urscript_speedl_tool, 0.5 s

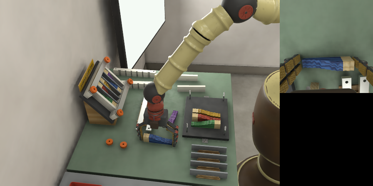R -8 1016 858, 0 100 0, -97 0 23, 132. Base. Camera 1022, -6 65 76, 100 8 0

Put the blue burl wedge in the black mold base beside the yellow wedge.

speedl(in_tool([0.001, 0.000, 0.000, 0.00, 0.00, 0.00]), a=5)
rq_move(37)
set_base([0.000, 0.000, 0.000])
